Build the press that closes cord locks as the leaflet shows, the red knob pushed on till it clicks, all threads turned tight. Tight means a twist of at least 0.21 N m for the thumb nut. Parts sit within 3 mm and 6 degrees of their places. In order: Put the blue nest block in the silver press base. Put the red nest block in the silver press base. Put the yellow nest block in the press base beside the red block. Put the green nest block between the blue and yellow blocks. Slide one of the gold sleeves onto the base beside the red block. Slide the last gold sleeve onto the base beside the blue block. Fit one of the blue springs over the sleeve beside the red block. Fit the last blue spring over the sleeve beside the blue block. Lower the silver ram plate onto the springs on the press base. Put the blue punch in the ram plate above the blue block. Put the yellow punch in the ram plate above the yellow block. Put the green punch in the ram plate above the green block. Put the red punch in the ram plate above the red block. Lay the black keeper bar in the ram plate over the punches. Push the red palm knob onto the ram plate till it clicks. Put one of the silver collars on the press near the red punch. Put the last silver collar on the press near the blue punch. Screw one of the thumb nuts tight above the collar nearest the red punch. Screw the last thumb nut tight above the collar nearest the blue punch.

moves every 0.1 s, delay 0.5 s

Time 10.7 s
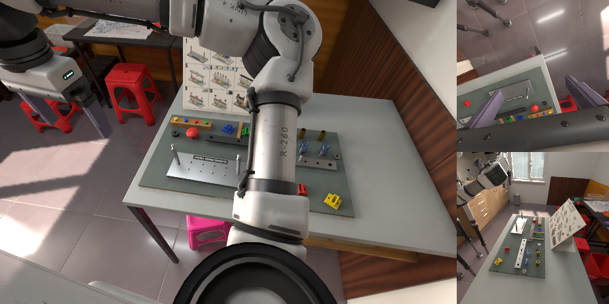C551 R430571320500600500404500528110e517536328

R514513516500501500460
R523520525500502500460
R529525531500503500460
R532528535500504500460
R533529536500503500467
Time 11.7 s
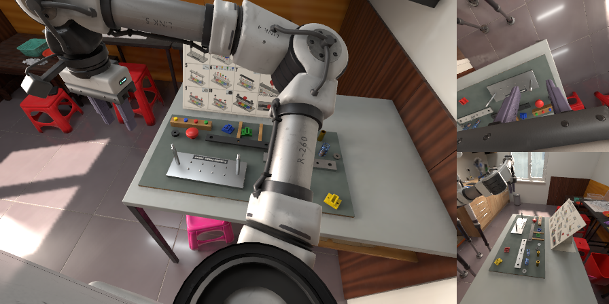C551 R443582334500600500406500533039e530544328

R533528537500503500500
R533529536500503500500
R533529536501504500500
R532529536501504500500
R533529536501503500500
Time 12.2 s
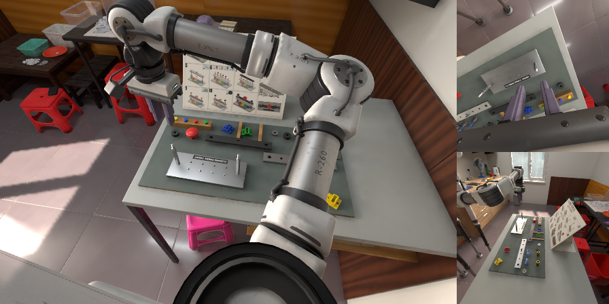C551 R460597353500600500408500538027e543554326

R533528536500503500500
R533528536500503500500
R533528536500503499500
R533529535501503499500
R530530534501503500500
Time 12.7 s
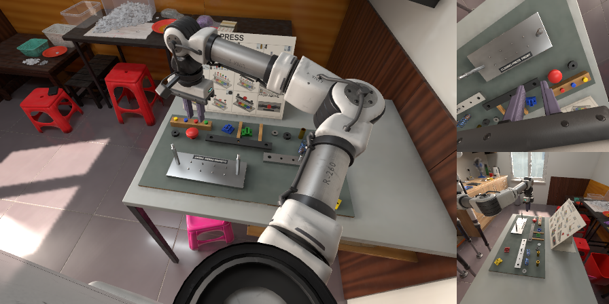C551 R476611371500600500410500544027e552563323

R526532529501503500500
R517530520
R508525510
R502514503
hold
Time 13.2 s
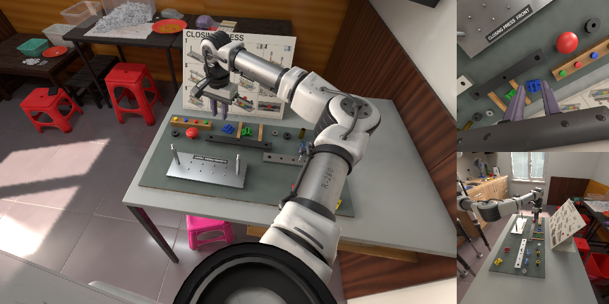C551 R493626389500600500413500549027e554571322

R500500500500501500500
hold
R500500500500500500500
R499505500
R499515500
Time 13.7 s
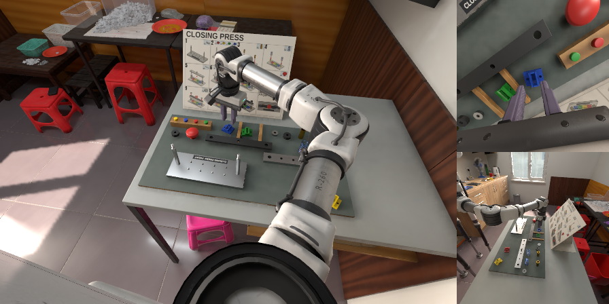C551 R499637396500600500414500550027e553577323

R498523500
R499524500
R499518500
R500509500
hold
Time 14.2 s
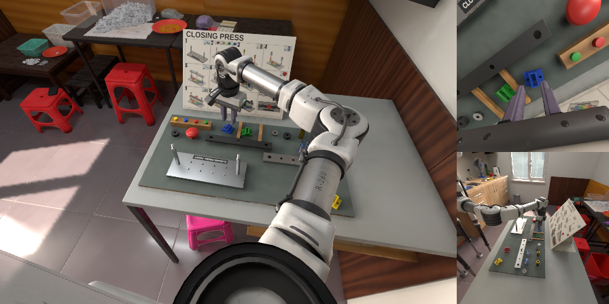C551 R499639396500600500414500551027e553578323

R500500500
R500500500500501500493
hold
R500500500500500500500
hold
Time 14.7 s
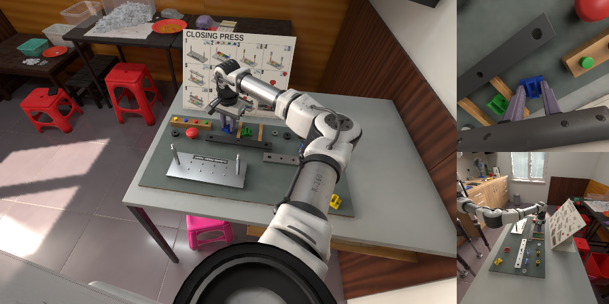C551 R498647396500600500414500551027e552582324

hold
R500500500500500500493
hold
R500500500500500500494
hold
R500500500500500500494
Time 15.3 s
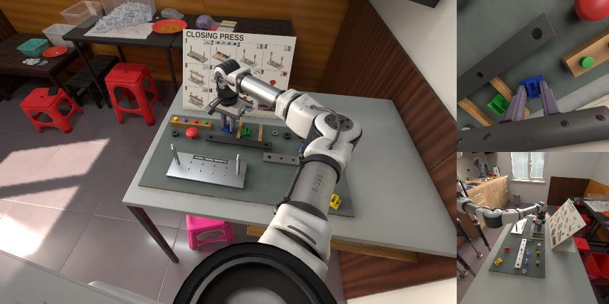C551 R498647396500600500414500551020e552582324

R500493500500500500504
R500481500
R497472496500504500500
R491470488500510500500
R486477480500515500500
R484486477500518500500e507496496
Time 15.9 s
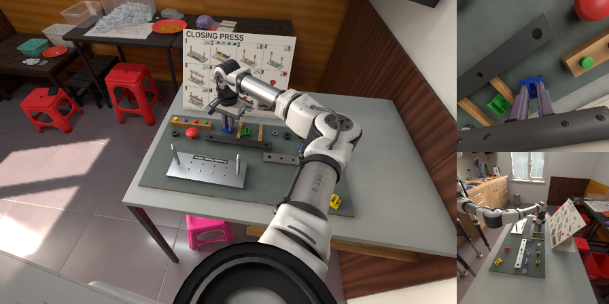C551 R498647396500600500414500551015e552582324

R482493475500519500500e506500496
R482496475499520500500
R482496475499519501500
R483497476500519501500
R483497476500519500500
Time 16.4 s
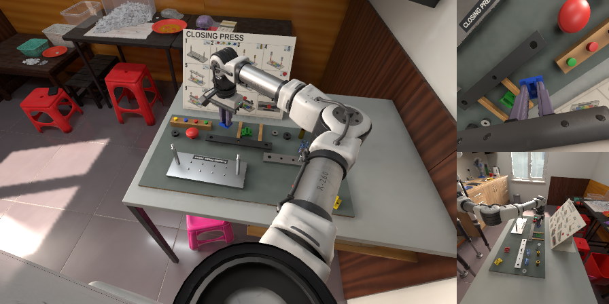C551 R495636392500600501421500561015e554576323

R482496476500520500500
R482496475500520500500
R482496475500519501500
R483497476500519501500
R482497476500519500500
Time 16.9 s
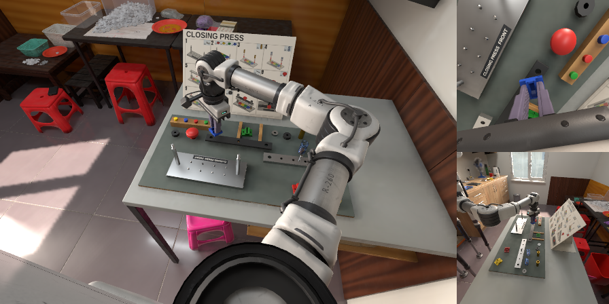C551 R487633380500600500445500583015e556576321

R482496476499520500500
R482496475499520500500
R483499475500519500500
R483504475500519500500
R486511480500516500500
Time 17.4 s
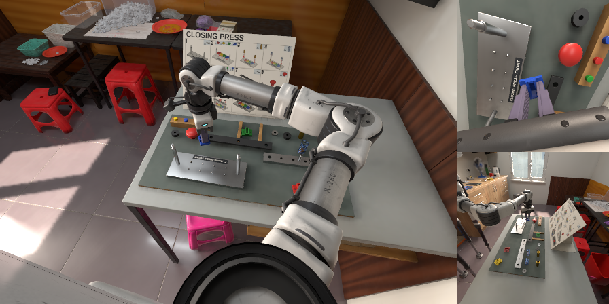C551 R478631367500600501476499597015e556574321

R491519488499510501500e496513503
R496519495e499513501
R499511499500501500500
hold
R500499500
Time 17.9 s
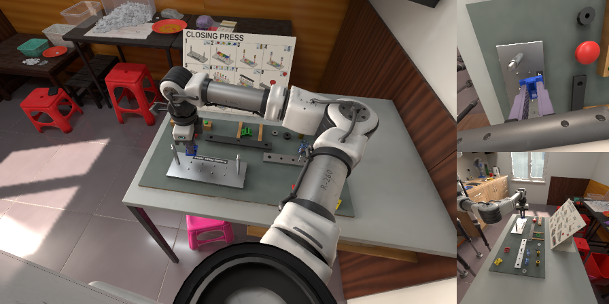C551 R469631355500600501510499600015e554573323

hold
R501501500
R501506500
R501512499
R500514499
